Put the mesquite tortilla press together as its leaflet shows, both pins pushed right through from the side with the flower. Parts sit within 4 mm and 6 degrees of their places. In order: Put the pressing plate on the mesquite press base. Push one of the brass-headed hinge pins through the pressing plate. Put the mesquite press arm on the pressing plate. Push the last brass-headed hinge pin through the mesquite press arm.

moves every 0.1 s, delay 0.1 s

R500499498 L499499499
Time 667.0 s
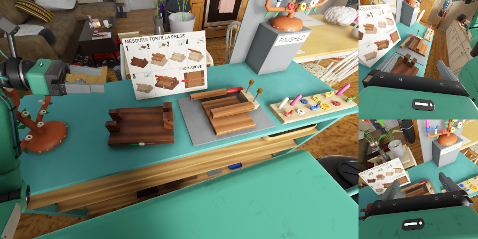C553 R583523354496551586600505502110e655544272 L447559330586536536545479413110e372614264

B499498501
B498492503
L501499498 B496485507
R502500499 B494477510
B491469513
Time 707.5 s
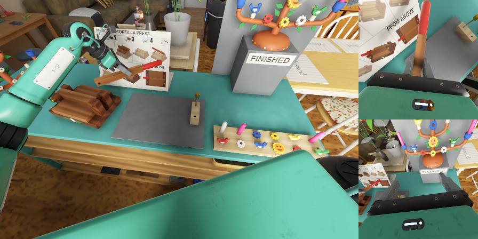C553 R583522354496552586600505502110e655544272 L442595390545584530554501416024e379579295

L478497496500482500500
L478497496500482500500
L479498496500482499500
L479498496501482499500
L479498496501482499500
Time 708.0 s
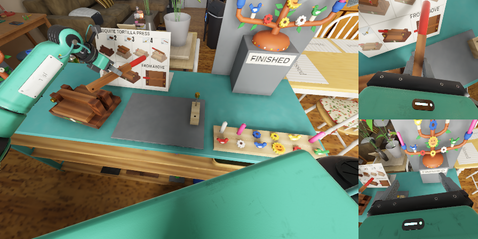C553 R583522354496552586600505502110e655544272 L431595389534584543578500438024e371579288

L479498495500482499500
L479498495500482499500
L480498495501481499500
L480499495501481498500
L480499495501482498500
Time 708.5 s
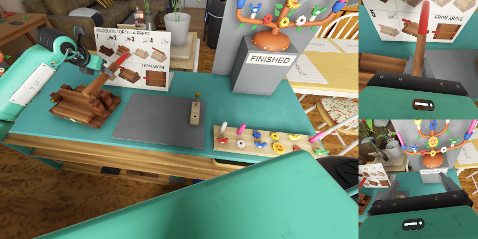C553 R583522354496552586600505502110e655544272 L419594387517583554596499472024e366580282

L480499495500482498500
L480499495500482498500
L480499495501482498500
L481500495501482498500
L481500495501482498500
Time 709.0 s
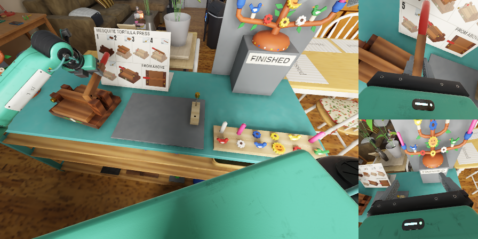C553 R583522354496552586600505502110e655544272 L408594386501582558600495507024e363580279

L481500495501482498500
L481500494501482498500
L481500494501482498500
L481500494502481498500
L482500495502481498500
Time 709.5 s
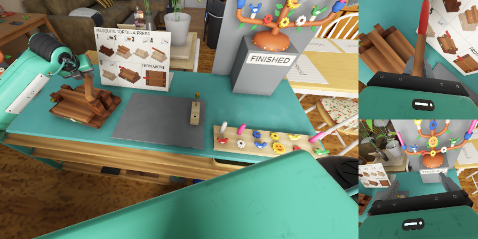C553 R583522354496552586600505502110e655544272 L399595383486581557593491537024e362581277

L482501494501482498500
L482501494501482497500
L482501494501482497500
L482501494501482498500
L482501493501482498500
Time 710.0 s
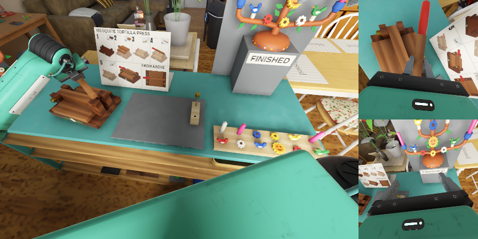C553 R583522354496552586600505502110e655544272 L388596381469581550571485569024e362583277

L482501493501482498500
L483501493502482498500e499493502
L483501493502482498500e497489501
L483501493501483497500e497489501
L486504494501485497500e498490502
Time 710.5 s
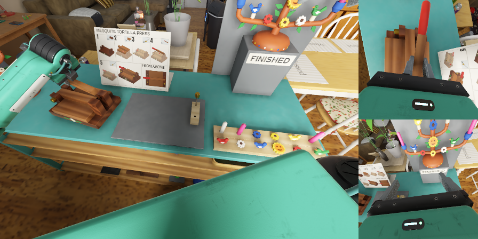C553 R583522354496552586600505502110e655544272 L379598378457581539543481588024e361581277

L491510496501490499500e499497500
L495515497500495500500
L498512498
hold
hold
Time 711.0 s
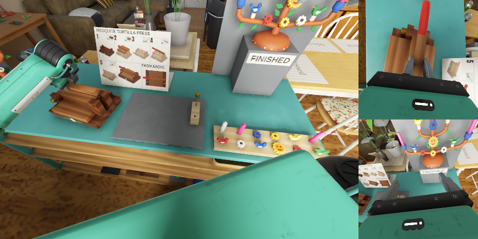C553 R583522354496552586600505502110e655544272 L375603377453582533531480593024e361580277

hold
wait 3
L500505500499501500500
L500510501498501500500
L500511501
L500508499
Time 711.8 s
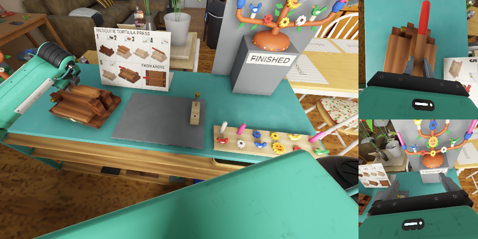C553 R583522354496552586600505502110e655544272 L375606377454583532531482593024e361580277

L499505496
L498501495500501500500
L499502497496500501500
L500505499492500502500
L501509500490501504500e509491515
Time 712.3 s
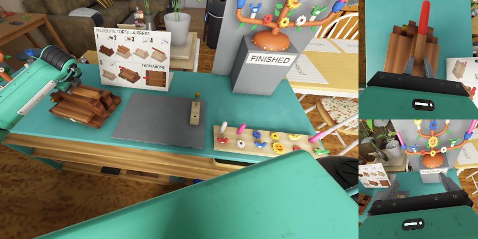C553 R583522354496552586600505502110e655544272 L375609377453584529531486594024e362581277

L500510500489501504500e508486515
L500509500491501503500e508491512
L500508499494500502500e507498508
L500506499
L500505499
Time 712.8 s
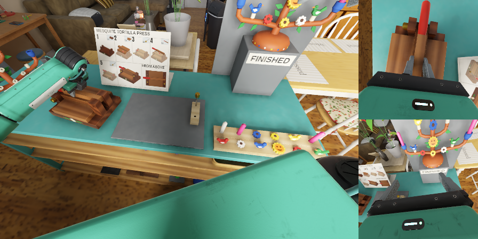C553 R583522354496552586600505502110e655544272 L375615377448584516533503594024e366577283

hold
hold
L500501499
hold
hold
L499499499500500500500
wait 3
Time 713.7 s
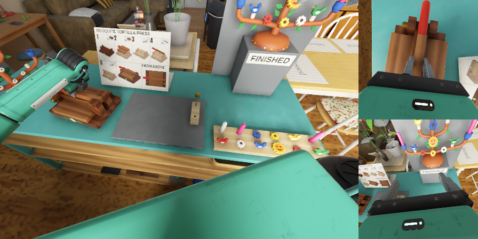C553 R583522354496552586600505502110e655544272 L375615377448584516533502595024e366578284

L500500499500500500521
hold
hold
hold
L499494498
L500481498500500499500e497483502
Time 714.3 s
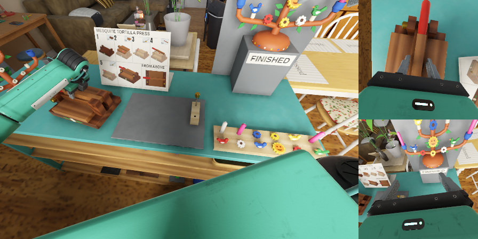C553 R583522354496552586600505502110e655544272 L375616377448584516533503595045e366578284

L504469499500499498500e498475505
L515461498500498495500e503478509
L530465496500497491500e506482510
L545478496500496487500e508481511
L554492495500494484500e510481513
